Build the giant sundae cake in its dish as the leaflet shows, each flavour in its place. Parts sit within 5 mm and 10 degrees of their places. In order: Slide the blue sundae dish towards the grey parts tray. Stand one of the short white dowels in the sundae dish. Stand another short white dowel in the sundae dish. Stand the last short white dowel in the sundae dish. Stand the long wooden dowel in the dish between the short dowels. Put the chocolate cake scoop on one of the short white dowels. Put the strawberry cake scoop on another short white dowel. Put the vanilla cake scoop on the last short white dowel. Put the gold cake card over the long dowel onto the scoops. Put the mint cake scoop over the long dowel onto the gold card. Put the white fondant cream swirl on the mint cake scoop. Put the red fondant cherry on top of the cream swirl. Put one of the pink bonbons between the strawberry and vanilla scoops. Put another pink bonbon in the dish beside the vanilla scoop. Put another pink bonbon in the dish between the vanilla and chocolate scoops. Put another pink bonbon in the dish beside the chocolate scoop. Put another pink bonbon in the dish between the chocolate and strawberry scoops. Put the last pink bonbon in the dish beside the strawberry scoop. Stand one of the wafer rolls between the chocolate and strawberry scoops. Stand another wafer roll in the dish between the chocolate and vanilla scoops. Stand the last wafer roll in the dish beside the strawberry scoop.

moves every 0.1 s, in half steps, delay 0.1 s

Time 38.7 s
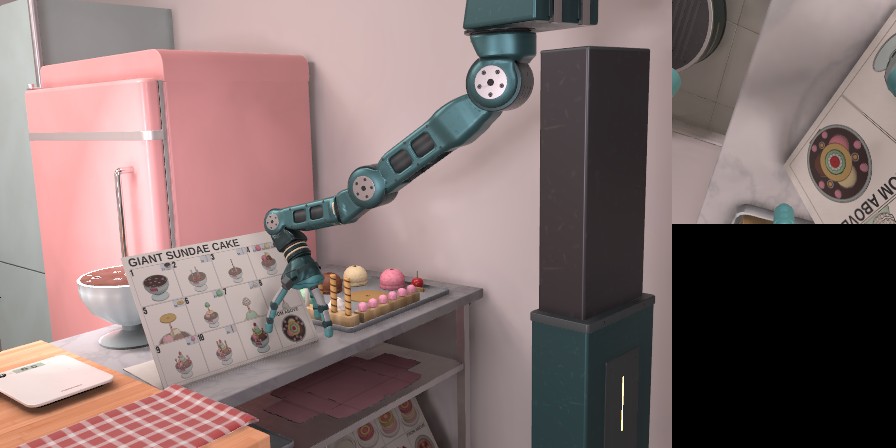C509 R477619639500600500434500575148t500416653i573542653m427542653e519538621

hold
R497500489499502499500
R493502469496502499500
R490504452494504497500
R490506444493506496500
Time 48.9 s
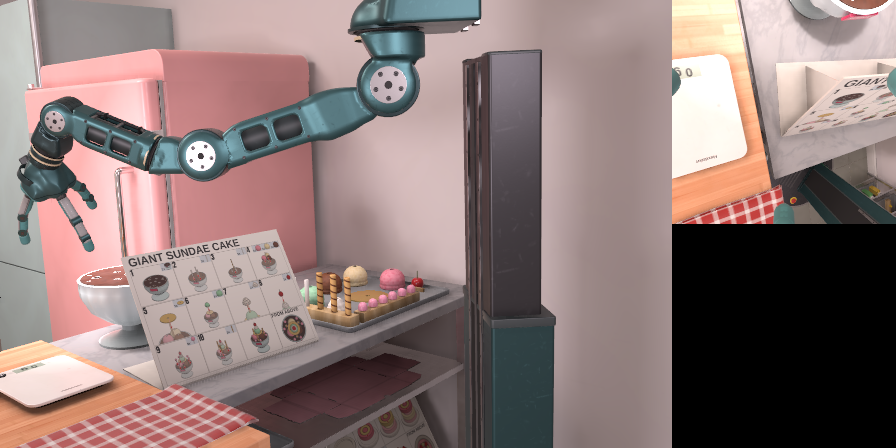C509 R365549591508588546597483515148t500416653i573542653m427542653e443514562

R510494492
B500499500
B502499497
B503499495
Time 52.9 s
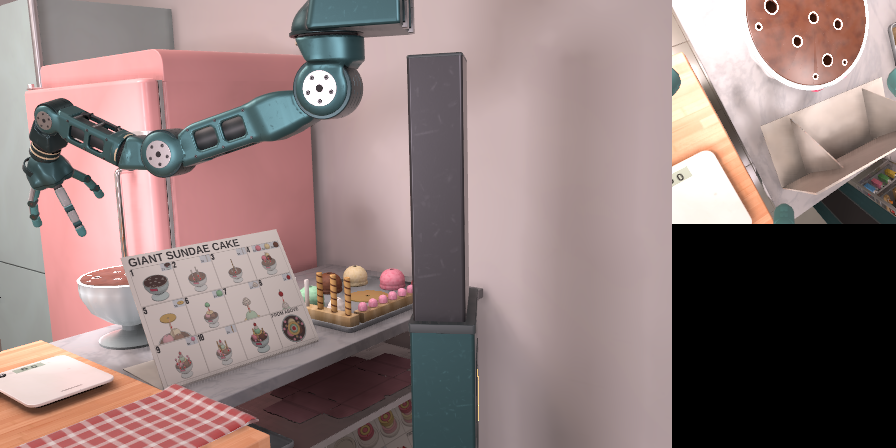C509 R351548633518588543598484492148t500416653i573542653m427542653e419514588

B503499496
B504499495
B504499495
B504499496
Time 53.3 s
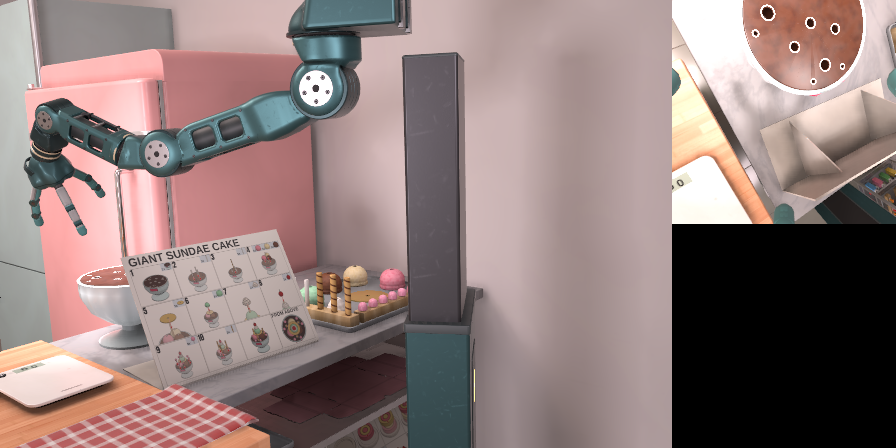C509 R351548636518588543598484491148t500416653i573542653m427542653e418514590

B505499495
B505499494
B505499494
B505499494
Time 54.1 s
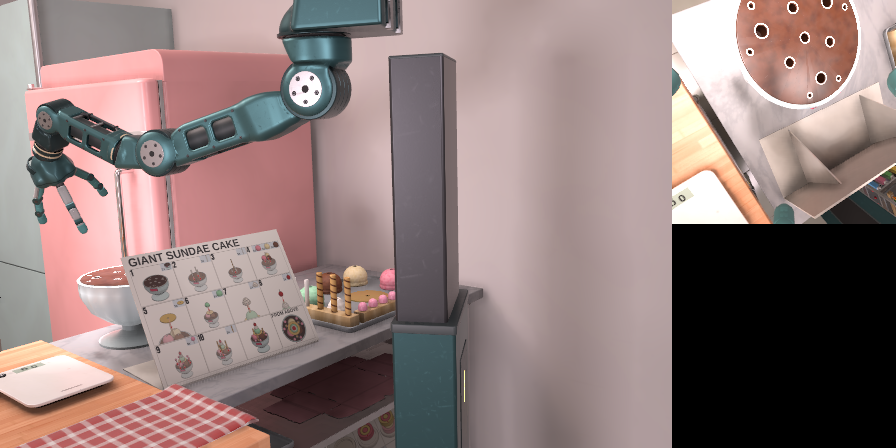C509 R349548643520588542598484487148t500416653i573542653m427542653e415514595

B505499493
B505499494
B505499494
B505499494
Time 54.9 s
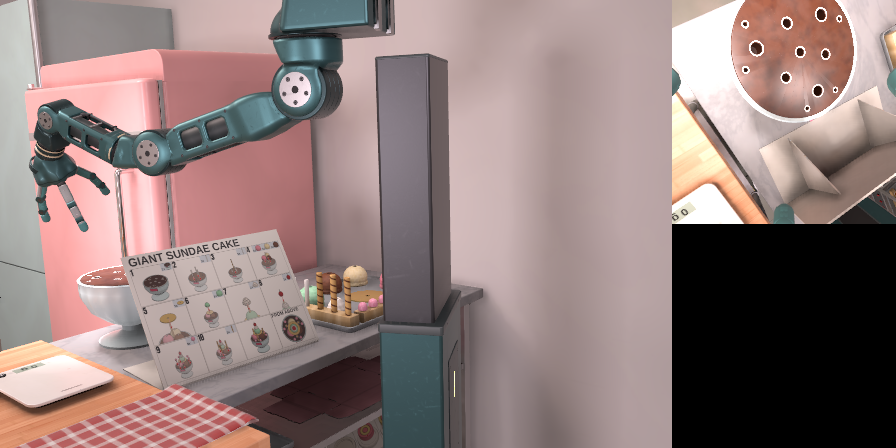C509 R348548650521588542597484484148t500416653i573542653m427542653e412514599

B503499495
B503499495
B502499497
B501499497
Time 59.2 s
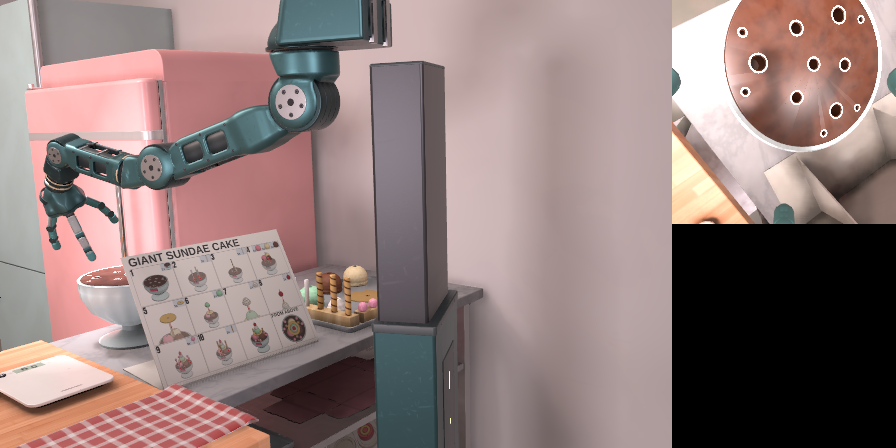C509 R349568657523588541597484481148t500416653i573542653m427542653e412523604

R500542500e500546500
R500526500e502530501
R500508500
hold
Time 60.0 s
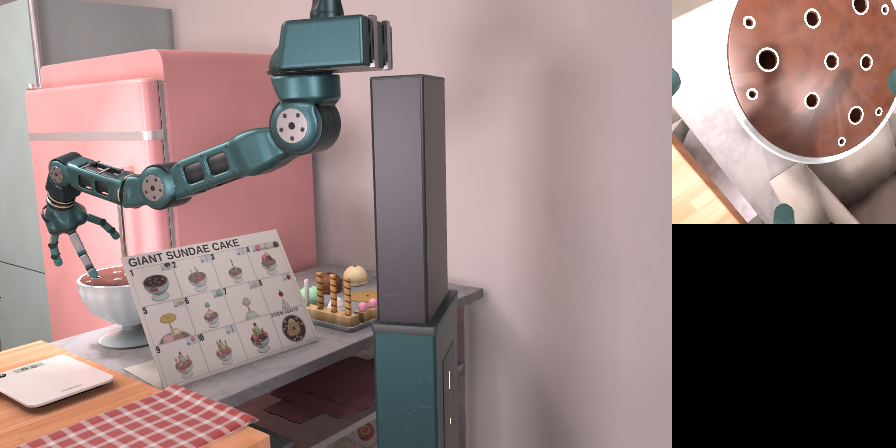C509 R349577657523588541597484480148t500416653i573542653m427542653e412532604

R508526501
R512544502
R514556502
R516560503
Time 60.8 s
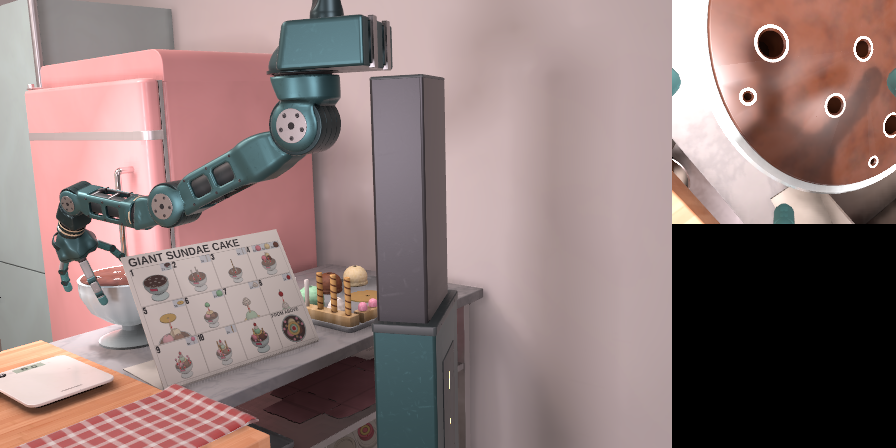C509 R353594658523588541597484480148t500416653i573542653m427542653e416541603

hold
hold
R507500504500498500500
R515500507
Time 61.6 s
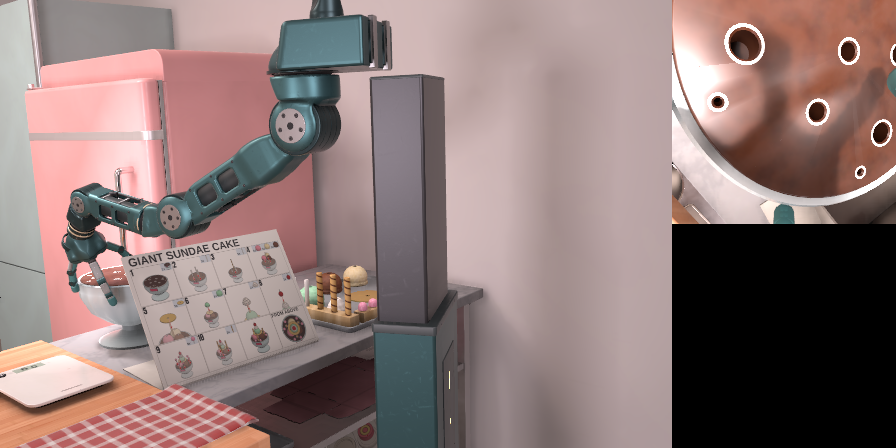C509 R357595660522589541597484482148t500412651i573542653m427542653e420547604

R549500531t500507503
R553498536t500513506
R554498534503506499500t500519508
R551498531t500523509
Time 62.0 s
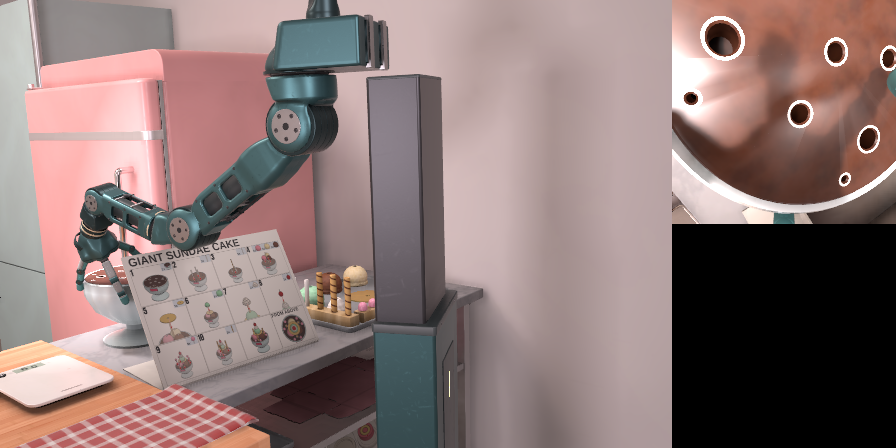C509 R364595664521589541598484485148t500402646i573542653m427542653e425553605

R541498522t500524509
R530498516t500525509
Rt500525508
R516500509t500524507
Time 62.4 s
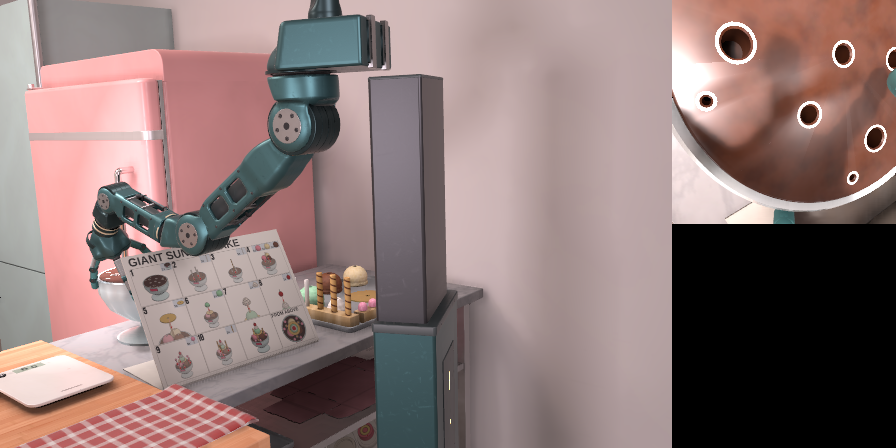C509 R368595667521589542598485484148t500410650i573542653m427542653e429556606

Rt500523506
hold
R514500509
hold
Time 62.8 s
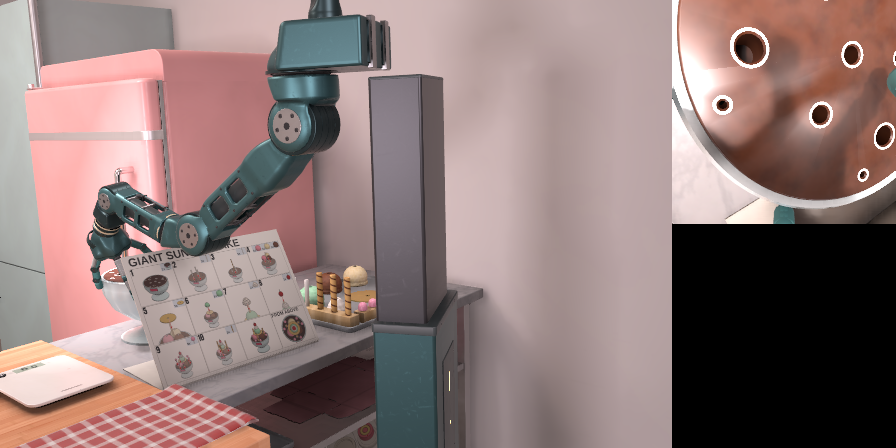C509 R369595667521589542598485484148t500418653i573542653m427542653e429557606

R517500512501508498500
R525500514501510496500t500516504
R534500519501512496500t500515504
R543500524
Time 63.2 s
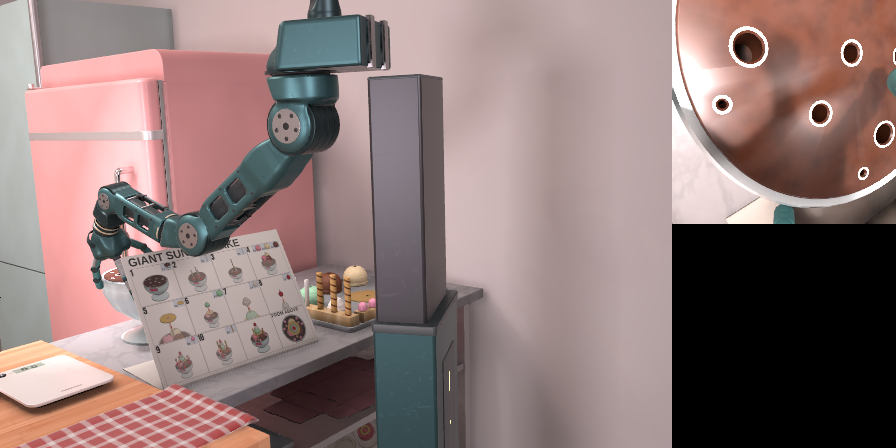C509 R369595667521588541597485482148t500417653i573542653m427542653e429557606

R548500526
R554500528t500515505
R558500529
R556500529
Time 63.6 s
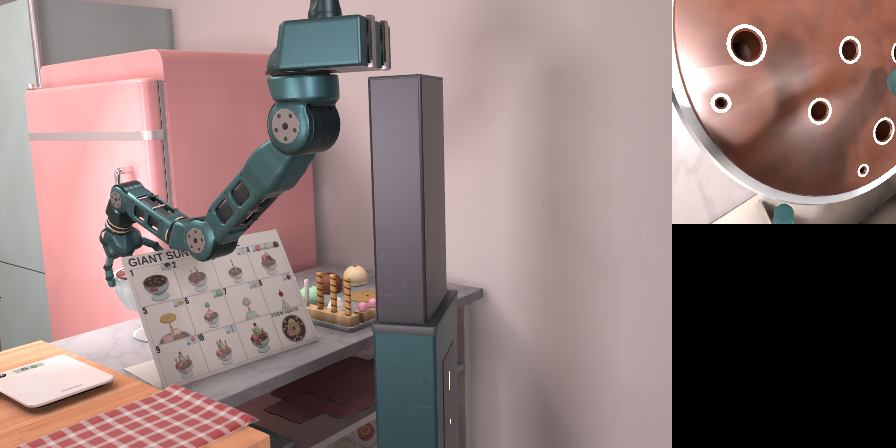C509 R377595670522589541597485481148t500416653i573542653m427542653e433560607

R553500525t500516504
R549500524t500515504
R541500522
R534500519t500514503
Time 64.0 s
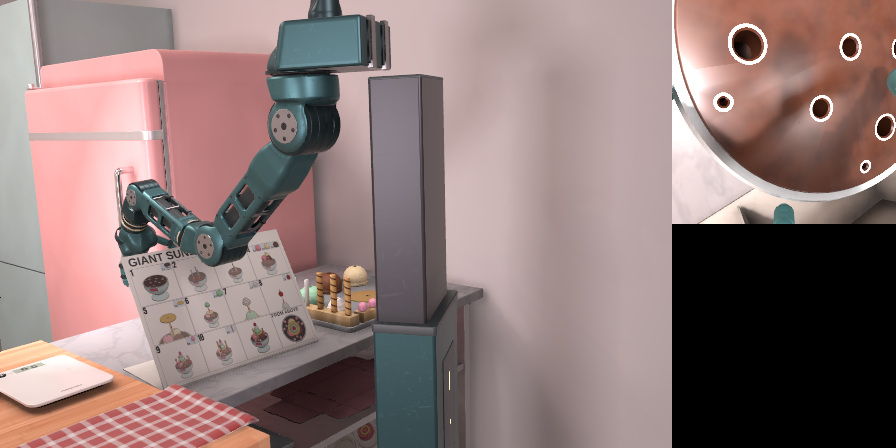C509 R384595674522589541597485481148t500417653i573542653m427542653e438563609

R525500514
R519500512
Rt500512503
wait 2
R519500512t500511503
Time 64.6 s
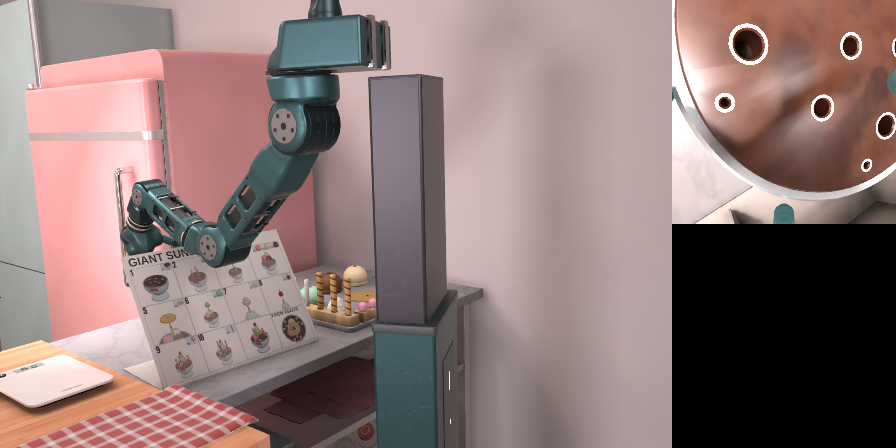C509 R386595675522589541597484481148t500418653i573542653m427542653e439564609

R528500517
R535500522503508497500
R540500526
R547500530
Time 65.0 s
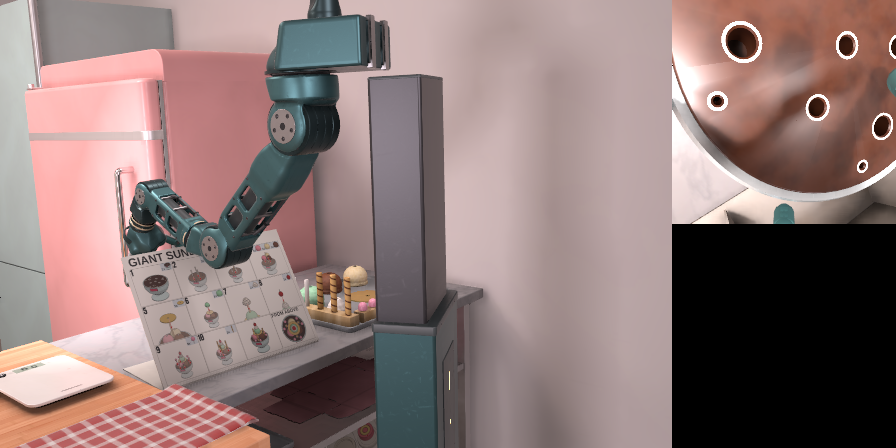C509 R388595676522588541597484481148t500413651i573542653m427542653e440565609

R553500532t500518505
R557500533t500520506
R557498533t500522507
R550498529t500523507
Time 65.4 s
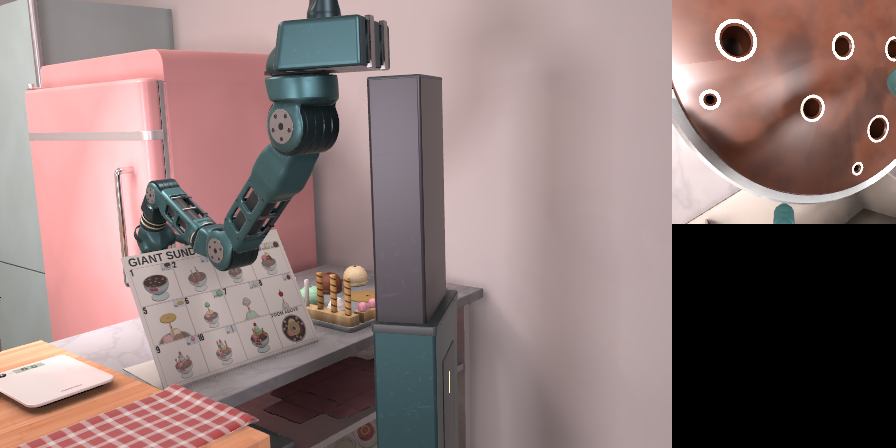C509 R395595679523588541597484481148t500410650i573542653m427542653e444566611

R543500524
R534500519t500521506
R529500516t500520505
R525500514
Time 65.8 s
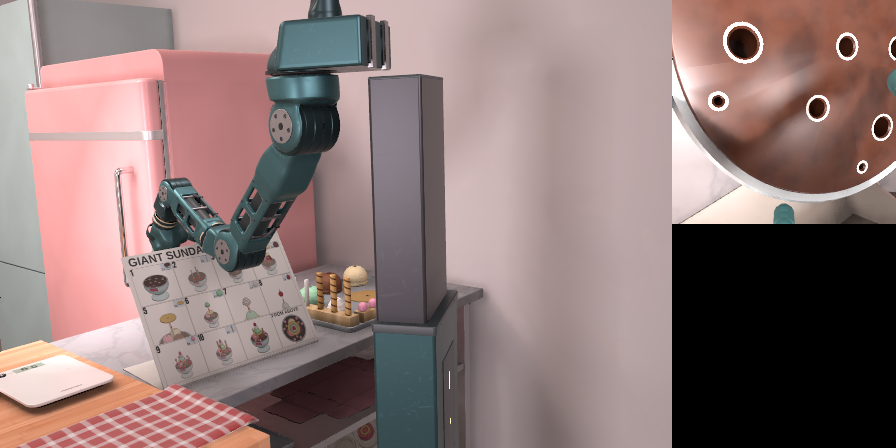C509 R400595683523588541597484481148t500414652i573542653m427542653e447567612

hold
R516500509501506498500
hold
R510498507t500514503
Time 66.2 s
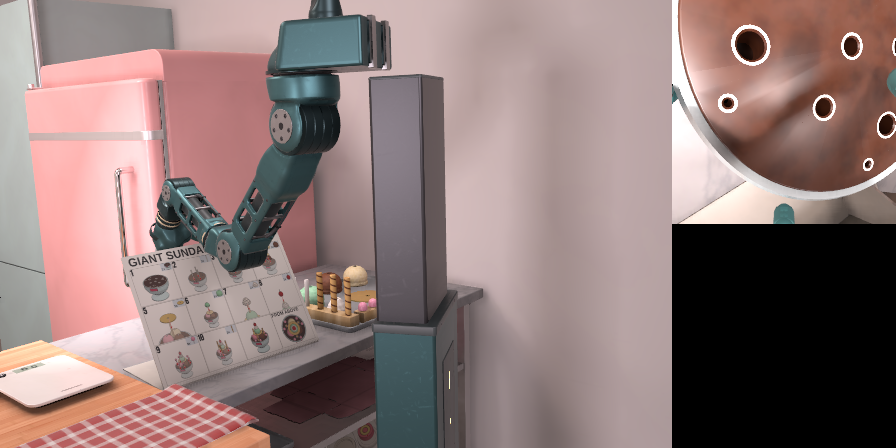C509 R402595684523588541597484480148t500419654i573542653m427542653e447567612

R503494503t500513503
R496484499t500511503
R495462496501504498500t500509503
R499440497t500506502
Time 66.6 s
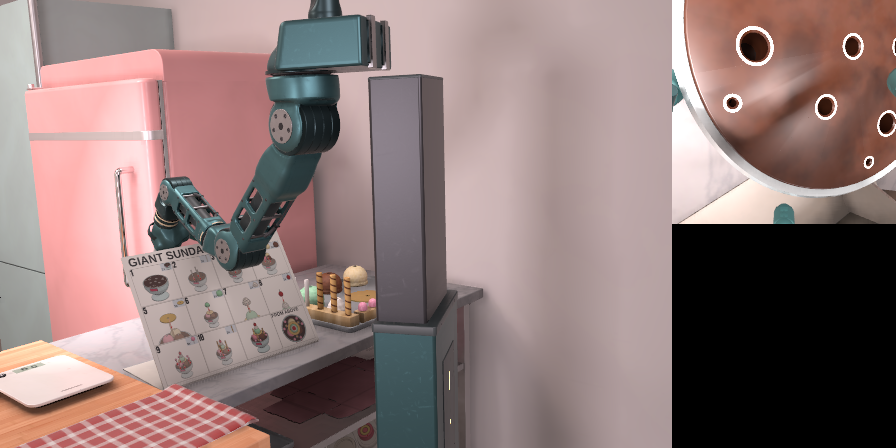C509 R401594683524588541596483480147t500423655i573542653m427542653e446567612

R504432501t500503501
R507438504t500499499
R505454504t500491497
R503472503t500490497
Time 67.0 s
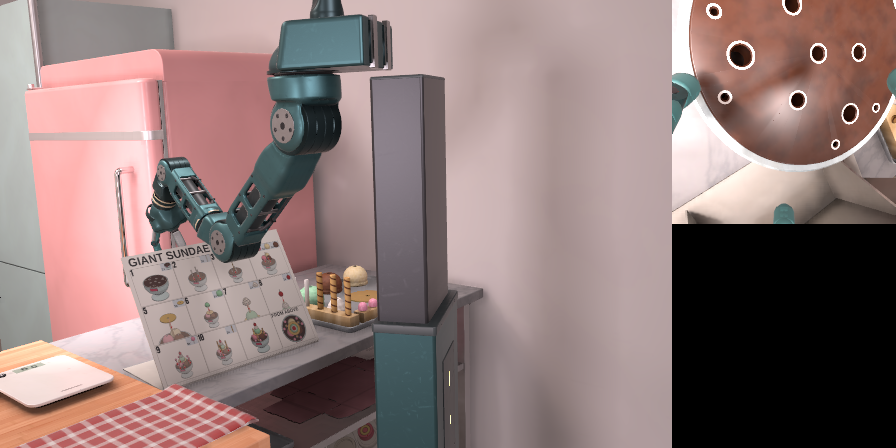C509 R402581683525588541596483479144t500427656i573542653m427542653e443562615

R501486503t500492498
hold
hold
R502500501
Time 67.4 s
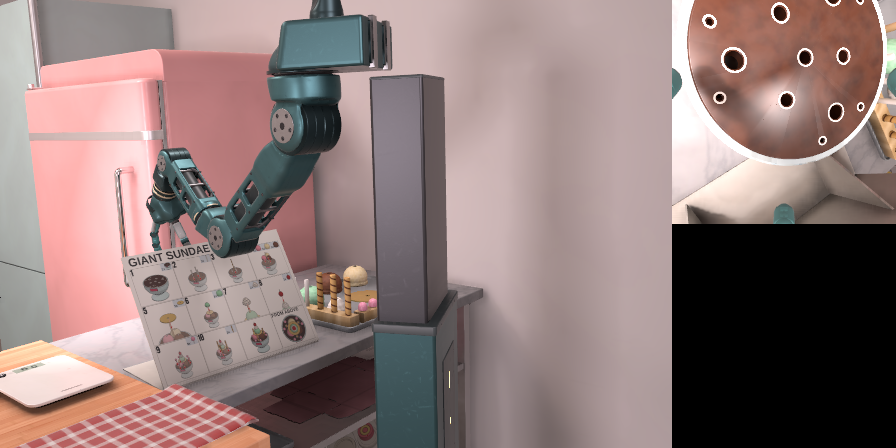C509 R402577684525588541596483478148t500416653i573542653m427542653e442561617

R500498500t500503500i498499500m502499500
R492490498501494504500t500508500i493496500m507496500
R482480492504486508500t500511500i490494500m510494500
R472466483507476511500t500510500i491495500m510495500
R465456472511466512500t500508499i491495499m509495499
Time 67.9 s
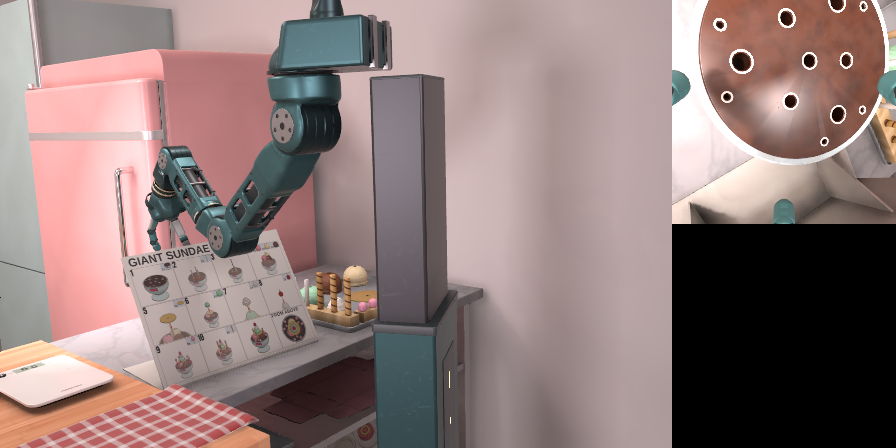C509 R400575683521588543597486483135t500424653i566538653m434538653e442561617

R460444455517454512500i491495500m509495500
R457440438525446508500t500505500i490494500m510494500
R463442421532442500500t500506500i490494500m510494500
R468448410538442493500t500508500i490494500m510494500
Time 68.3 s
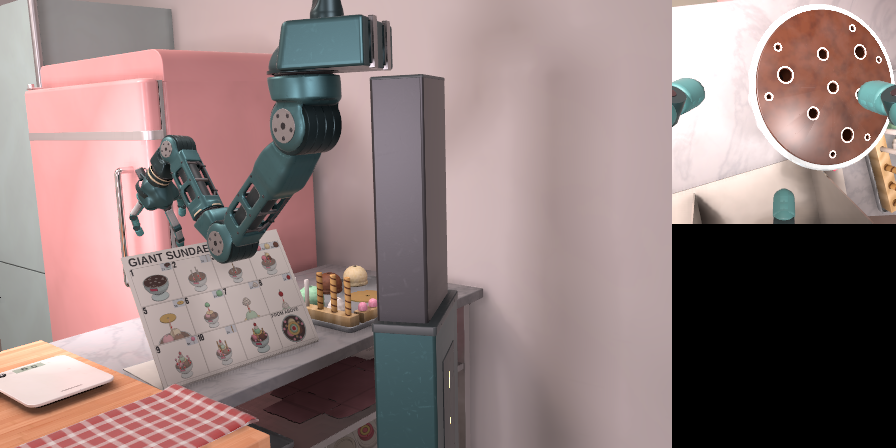C509 R391564674498582557599494513111t500433652i554531653m446531653e442564613

R473454403546442488500t500508500i490494500m510494500
R478460400552442483500t500508500i490494500m510494500
R480468399555444480500t500509500i490494500m510494500
R482474400555446478500t500509500i490494500m510494500
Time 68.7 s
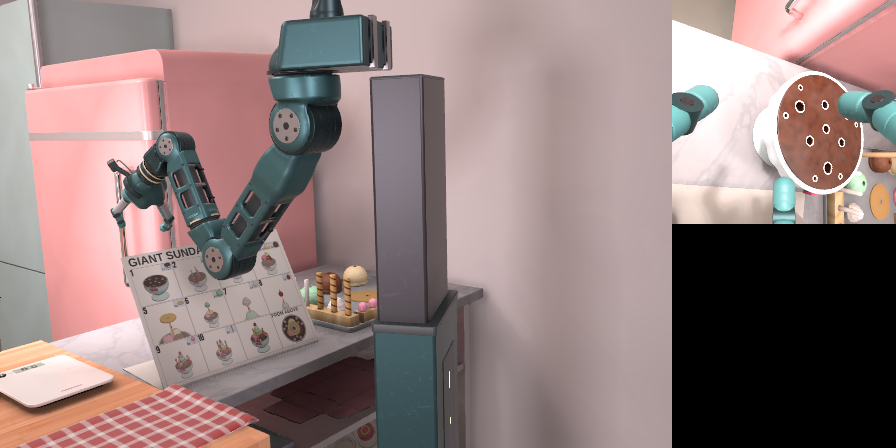C509 R385553655474561575584476549086t500443653i542524653m458524653e442570601

R485482405558448477500t500509500i489494500m511494500
R483484408558448477500t500512500i489494500m511494500
R483488415558448477500t500512500i490494500m510494500
R482490419561448475500t500512500i495497500m505497500
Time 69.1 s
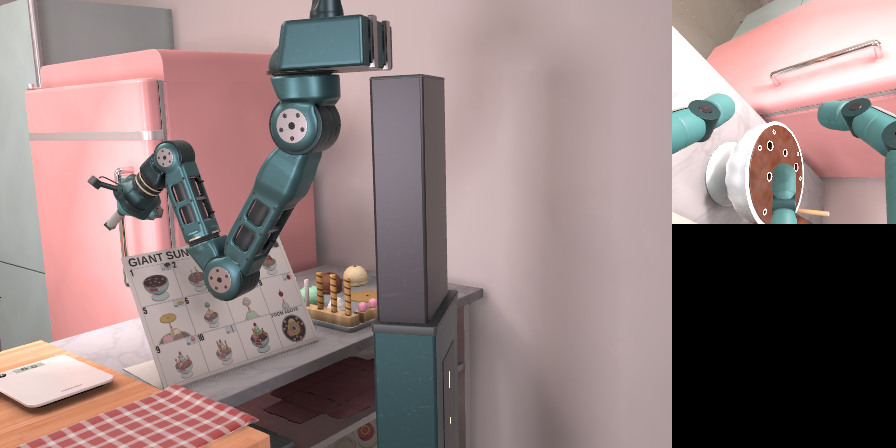C509 R380548634451534580555440559058t500455653i529517653m471517653e445577588

R482492420561448475500t500512500i496498500m504498500
R480494424560448477500t500503499i498499499m502499499
R481496429560448477500t500507498i488493496m511493496
R482498431560448477500t500503500i499500500m501500500
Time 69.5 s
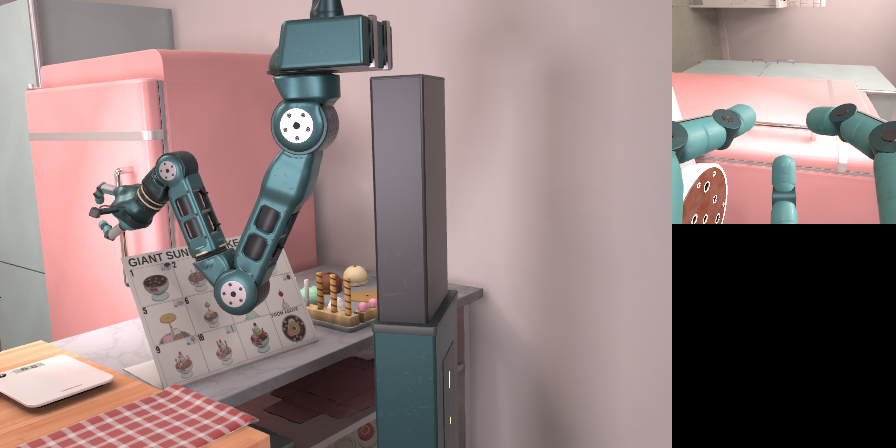C509 R376545617426512566522411540039t500469652i523513653m477513653e452581579

R482498433560446477500t500503501
R481500435560446477500i504502501m496502501
R482502438560446477500t500502501i502501501m498501501
R482504438559446479500t500502500
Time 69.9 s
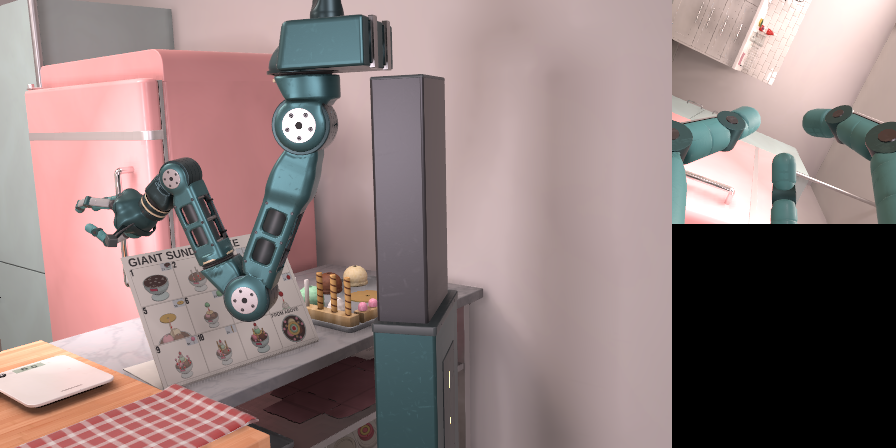C509 R371545602407503536497400501034t500472653i521512652m479512652e456583576

R484504438559446479500
R486506439561446480500
R489506442561448480500
R492508441561448480500
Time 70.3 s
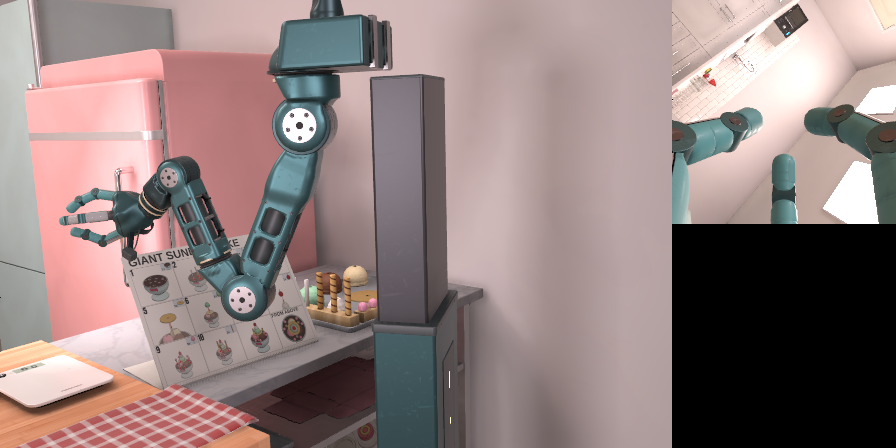C509 R368546588401510500491411456034t500474653i522513653m478513653e454583576

R494510441561446482500
R496512440561446482500
R501512439562446482500
R506512437562448484500
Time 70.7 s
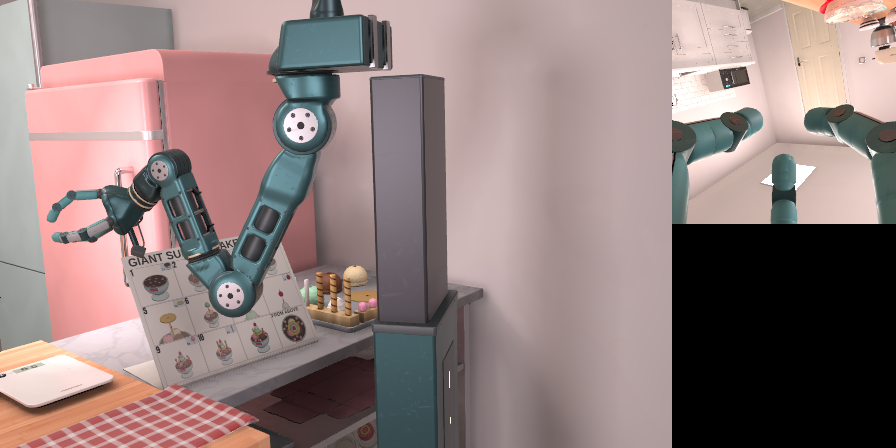C509 R367548574409531471505440420034t500474653i522513653m478513653e448580574

R510514436562448484500
R515516433563448487500
R520516431563446487500
R527518431563446489500
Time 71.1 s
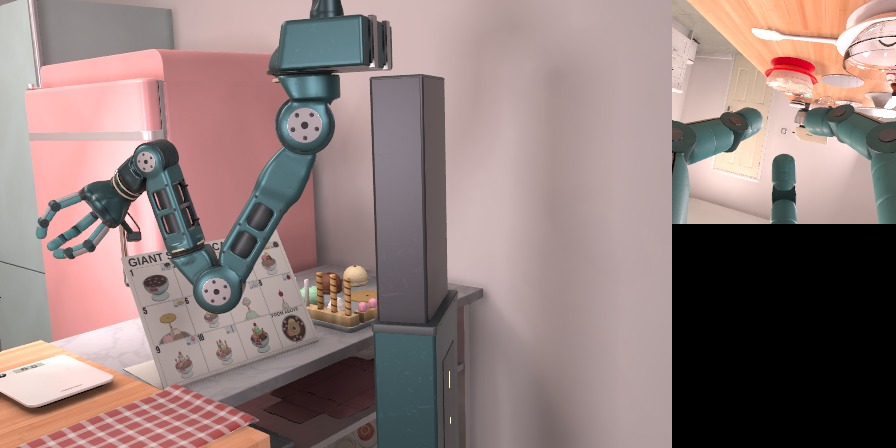C509 R369552560428557459534478409034t500474653i522513653m478513653e442576569

R534518429563446489500
R541520425562446491500
R546520422559444492500
R551520422557442493500
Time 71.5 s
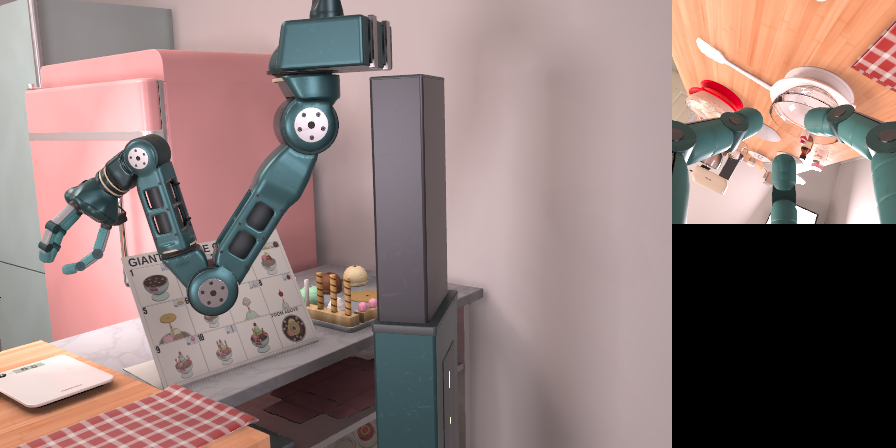C509 R377557545449580467567513427034t500474653i522513653m478513653e440575558

R554516425552442494500
R552514431546446494500
R544508443535454495500
R534504454525462493500
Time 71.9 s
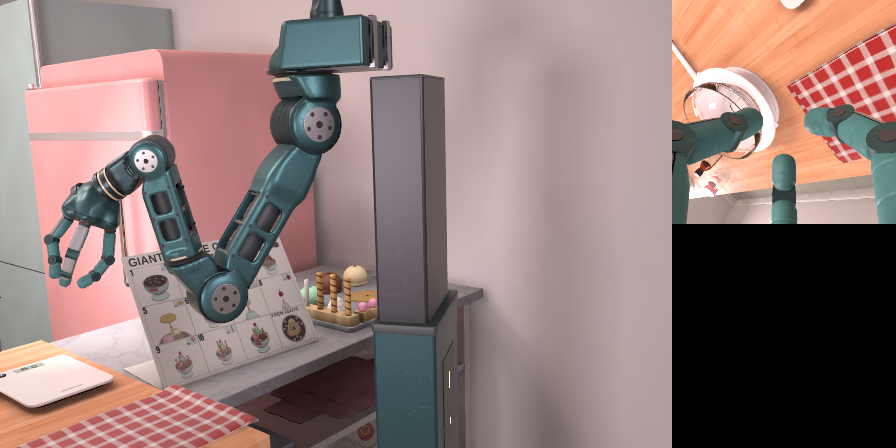C509 R388561529464592483590530470034t500474653i522513653m478513653e445574546

R523502469516470495500
R514500482509480497500
R507500492505490497500
hold
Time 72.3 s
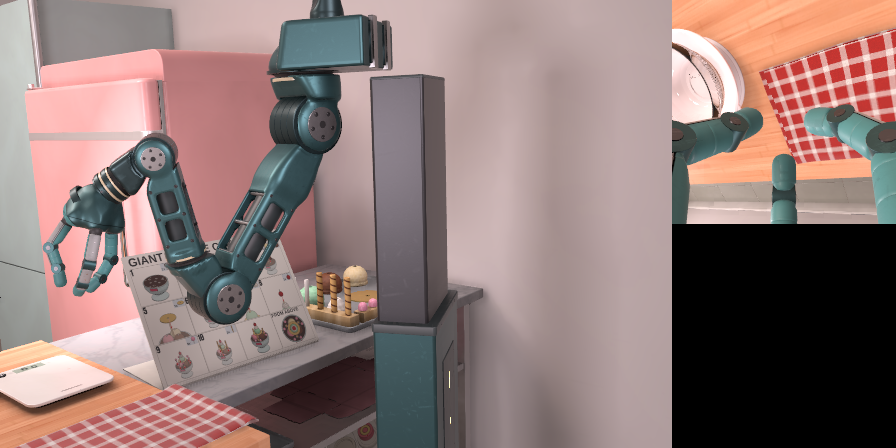C509 R394561522470595489595530495034t500474653i522513653m478513653e447573542

R500500500
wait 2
B499500505
B496500513
B493500524
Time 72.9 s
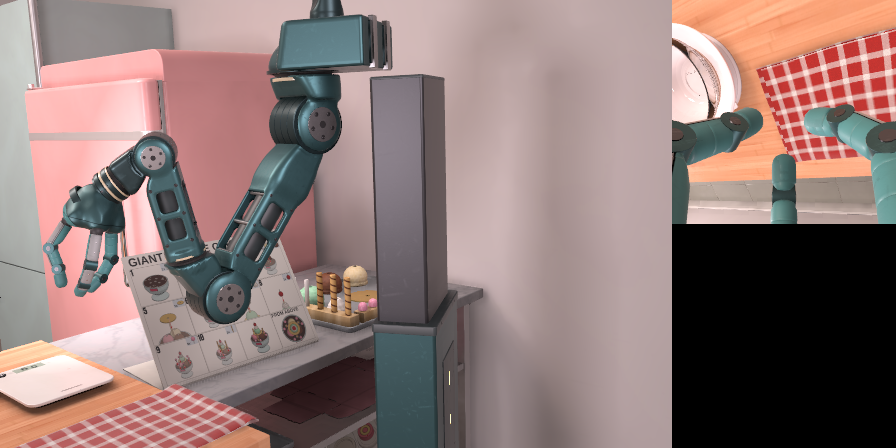C509 R394561522471595490596529497034t500474653i522513653m478513653e447573541

R503500497 B490500533
B487500542
B485499550
R503498499 B483499558
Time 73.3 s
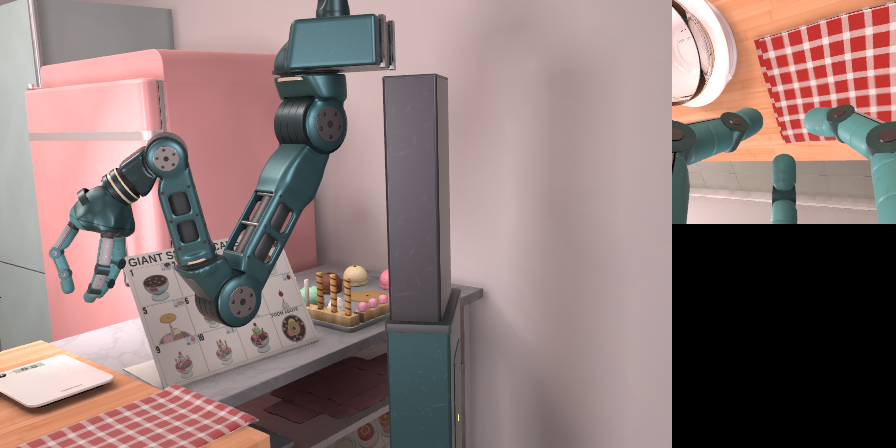C509 R402561511472595487596529505034t500474653i522513653m478513653e453573535

B480499565
B478499570
B477498575
B477498579
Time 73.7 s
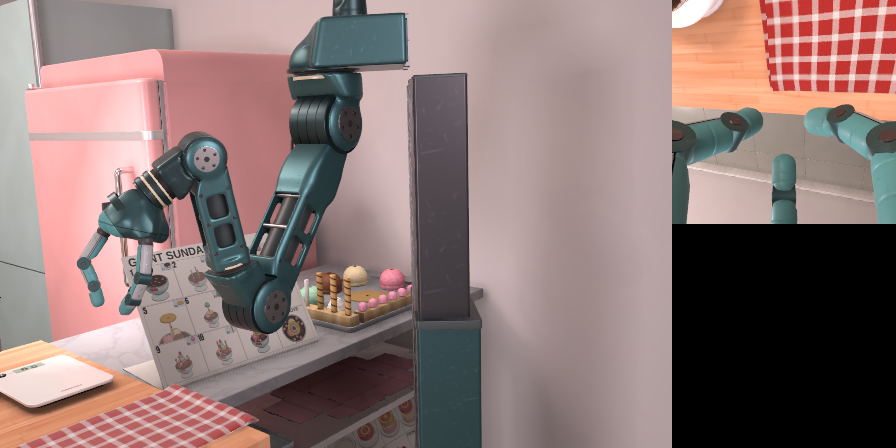C509 R422561490475595482593529523034t500474653i522513653m478513653e467573524

R501500498 B476498581
R500500500 B475498581
B475498582
B475498582
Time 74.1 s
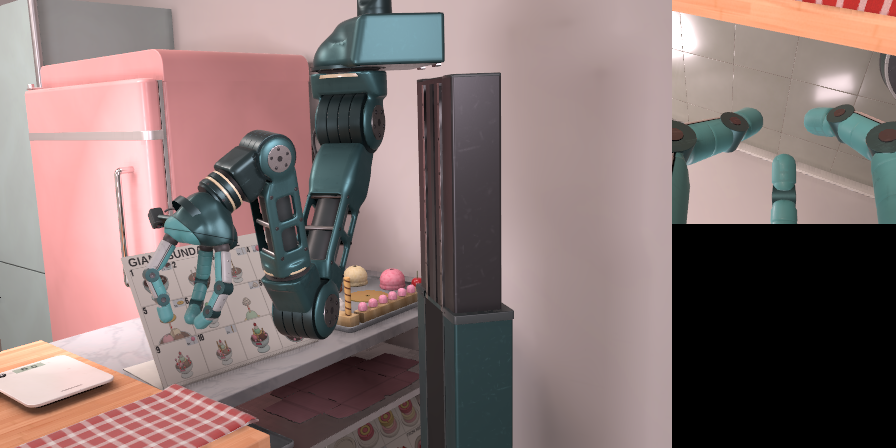C509 R452561470480595477585529545034t500474653i522513653m478513653e488573514

B476498580
B477498576
B478498572
B479498567
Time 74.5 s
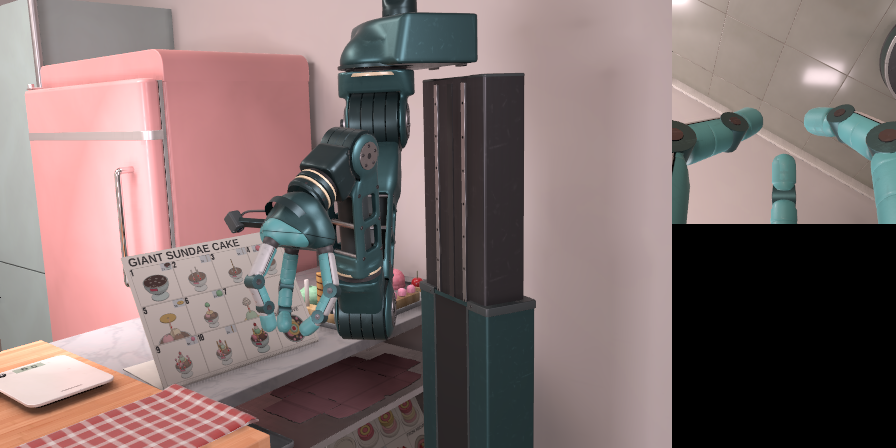C509 R487561459486595473572529563034t500474653i522513653m478513653e511573509

B482499560
B484499552
R496500501 B486499545
B489499537
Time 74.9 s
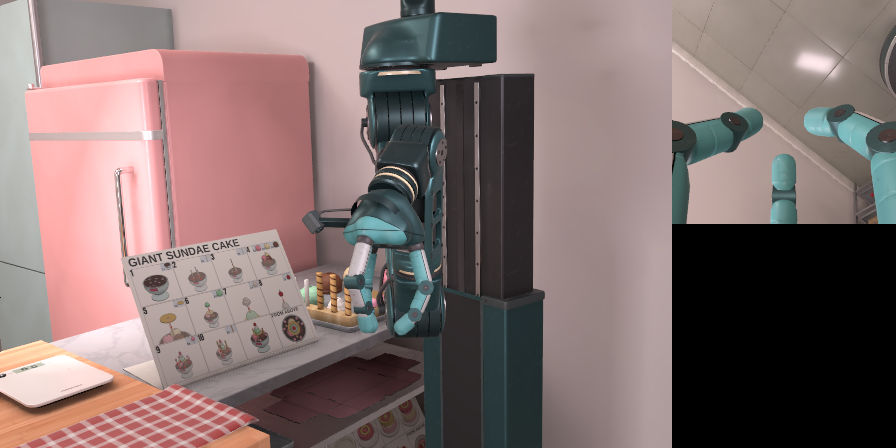C509 R514561455491595470559529575034t500474653i522513653m478513653e529573509

B492499528
B495499519
R496500499 B497499509
B495499502
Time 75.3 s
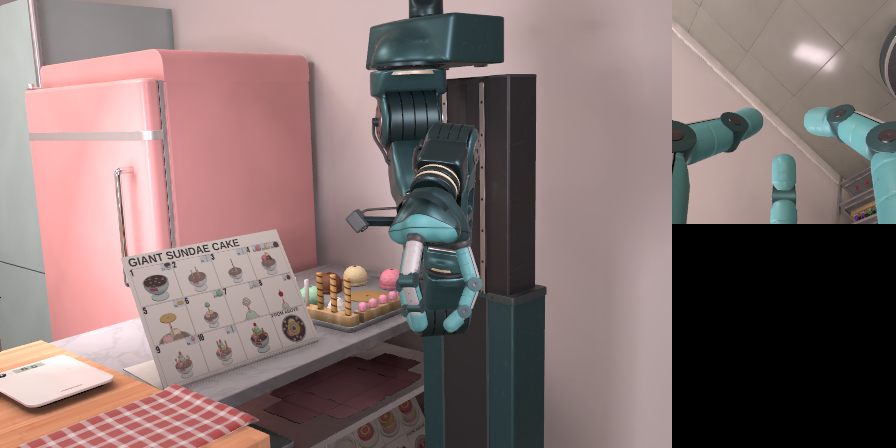C509 R527561456494595470552529580034t500474653i522513653m478513653e537573510

B487499500
B475500499
B464500497
B454500497
